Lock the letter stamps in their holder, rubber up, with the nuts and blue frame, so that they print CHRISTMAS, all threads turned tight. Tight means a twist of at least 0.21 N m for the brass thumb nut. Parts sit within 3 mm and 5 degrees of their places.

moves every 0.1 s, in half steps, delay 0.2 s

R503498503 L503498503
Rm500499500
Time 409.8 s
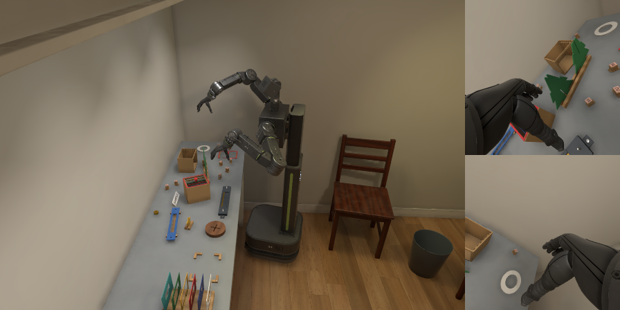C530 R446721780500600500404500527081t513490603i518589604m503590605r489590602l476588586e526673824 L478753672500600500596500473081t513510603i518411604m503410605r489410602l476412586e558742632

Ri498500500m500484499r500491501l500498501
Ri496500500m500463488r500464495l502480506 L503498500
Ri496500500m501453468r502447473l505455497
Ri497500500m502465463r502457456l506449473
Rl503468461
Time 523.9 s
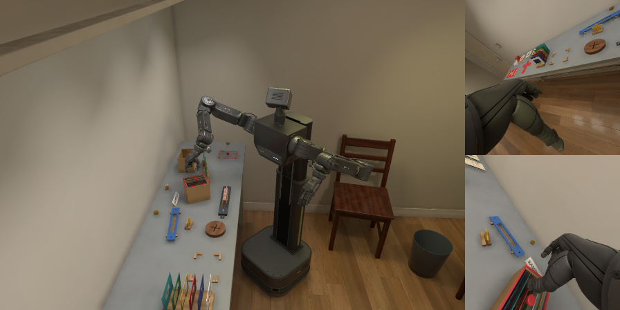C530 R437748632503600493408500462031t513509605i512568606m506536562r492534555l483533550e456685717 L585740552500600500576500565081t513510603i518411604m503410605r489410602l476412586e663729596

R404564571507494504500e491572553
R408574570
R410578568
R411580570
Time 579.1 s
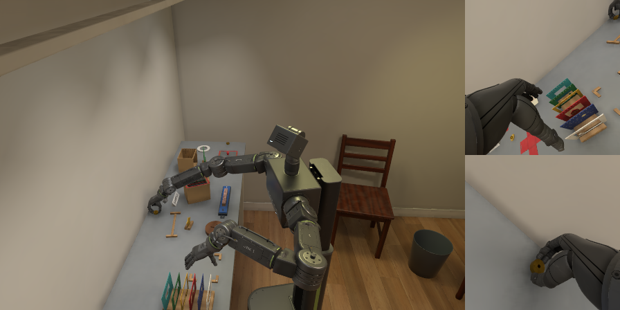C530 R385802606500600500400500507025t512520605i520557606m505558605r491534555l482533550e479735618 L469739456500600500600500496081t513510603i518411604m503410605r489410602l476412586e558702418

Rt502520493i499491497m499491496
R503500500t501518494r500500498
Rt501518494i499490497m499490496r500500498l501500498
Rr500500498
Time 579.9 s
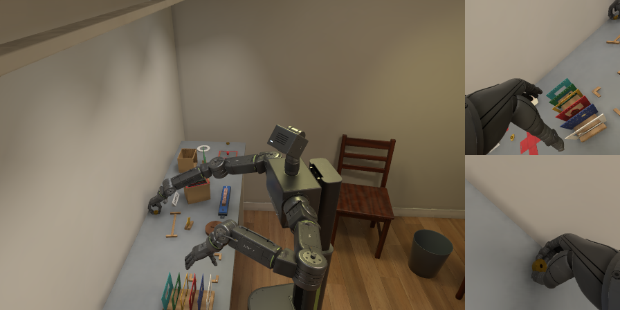C530 R385803605500600500400500507019t513523604i520554605m505555605r492534551l483533546e478736617 L469739456500600500600500496081t513510603i518411604m503410605r489410602l476412586e558702418

R504410501t501512497i499494499m500493498r500501498
R506388503t500511497r500501498
R506372503t500510497i499495498m500494498l500501499
R513366504t500509498r500501499
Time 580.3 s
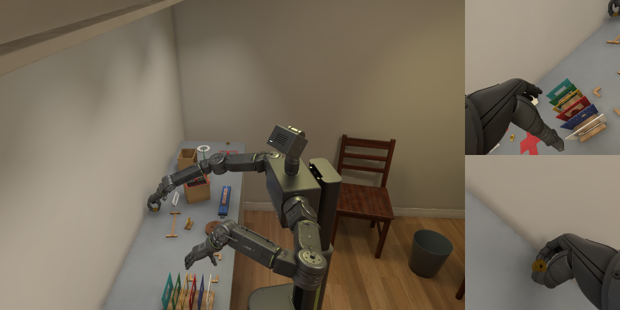C530 R385798605500600500400500507020t513523604i520554605m505555605r492534549l482533544e479730621 L469739456500600500600500496081t513510603i518411604m503410605r489410602l476412586e558702418

R526368511t500508498i500496499m501495498
R547380523t501511497l500501499e533436567 Le497498500
R570396537t501513497i499495499m500494498e551440585
R592420549
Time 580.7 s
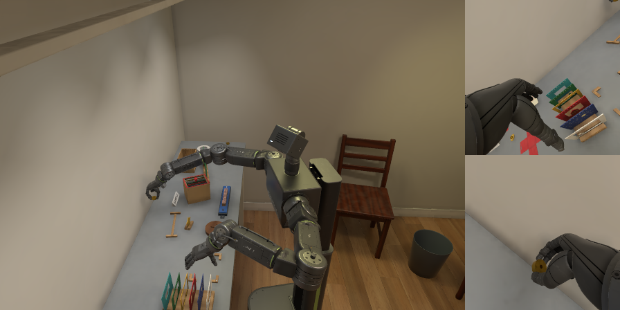C530 R386777606500600500400500507020t512522604i520554605m505555605r492535548l482535543e481719630 L469739456500600500600500496081t513510603i518411604m503410605r489410602l476412586e558702418

R609450557
R619472561499498499500t501511497r500501499
R622488564499496499500
R624496564499492499500t500510498
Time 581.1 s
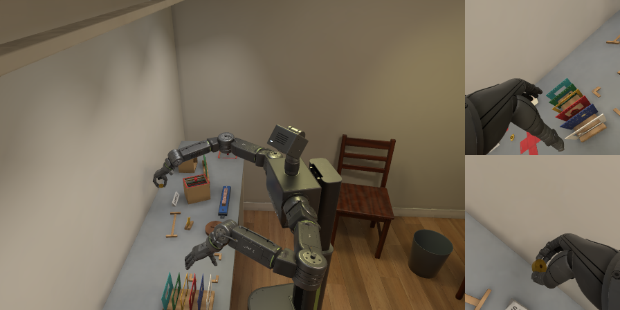C530 R399760613499600500400499507020t512522604i520554605m505556605r492536547l482535543e491711645 L469739456500600500600500496081t513510603i518411604m503410605r489410602l476412586e558702418

R624500564500484497500m500494498
R624500564500476497500
R624500564500472497500i500496499
R624500564499470499500t501509498m500495498
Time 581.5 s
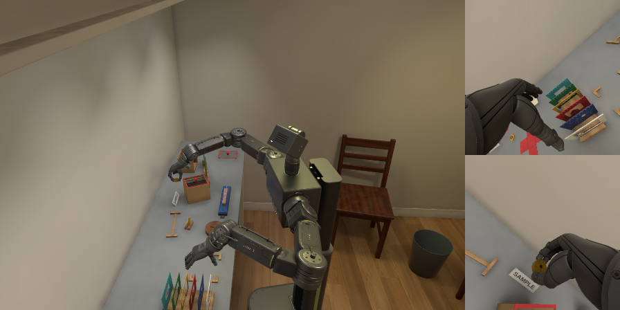C530 R416759622499600500400499504020t512522604i519554605m505555605r492537547l482535542e508713661 L469739456500600500600500496081t513510603i518411604m503410605r489410602l476412586e558702418

R624500564500470500500
R624500564500470500500t501508498i499497499
R624500564501470499500e633526517
R623500562500470497500
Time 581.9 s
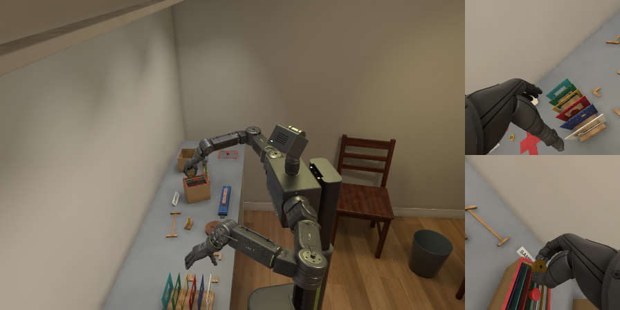C530 R439759635499600500401499487020t512522604i520554605m505555605r492537547l482535542e530716671 L469739457500600500600500496081t513510603i518411604m503410605r489410602l476412586e558702418

R623500562499470499500t501509498
R623504562499470499500t501511497i500496499
R622510564500470500500e621530480
R616528561500470500500t501511497e608534474
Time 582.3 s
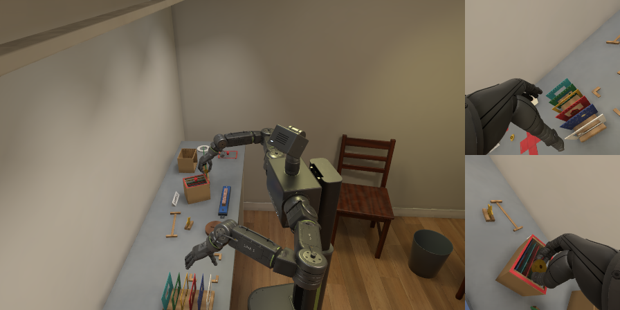C530 R459759645499600500404499471021t512521604i520554605m505555605r492537547l482535542e553720673 L469739457500600500600500496081t513510603i518411604m503410605r489410602l476412586e558702418

R607552556500470500500i499495499m500494498e594530471
R589582546500470497500t501511497e572528474
R566606532501470499500e543526481
R541616520500472500500e515526490
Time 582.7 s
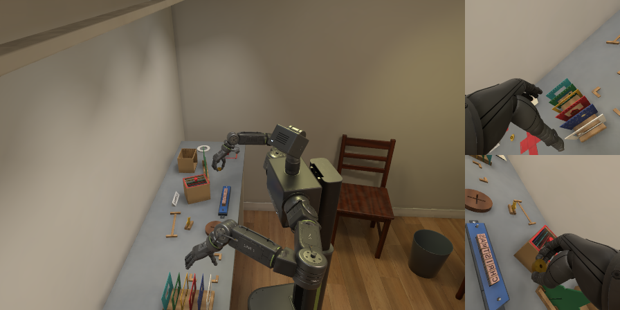C530 R478763655499600500411499455020t512522604i520554605m506556605r492537547l482535542e572725670 L469739457500600500600500496081t513510603i518411604m503410605r489410602l476412586e558701418

R523616511500474500500e497522497
R511602505500480500500e484520502
R504580501501486499500
R503554500t501510498
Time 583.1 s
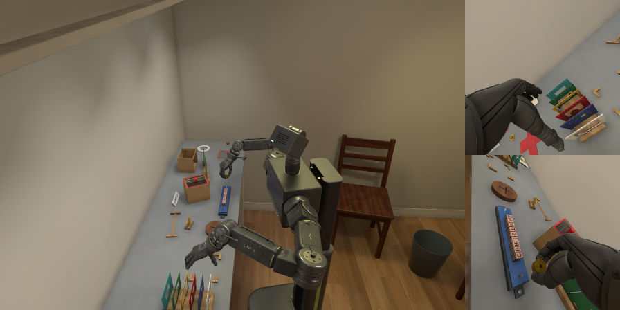C530 R486781660499600500420499441020t512522604i520554605m506556605r492537547l482535542e577729668 L469739457500600500600500496081t513510603i518411604m503410605r489410602l476412586e558702418

hold
hold
hold
Rt501509498i499496499m499495498
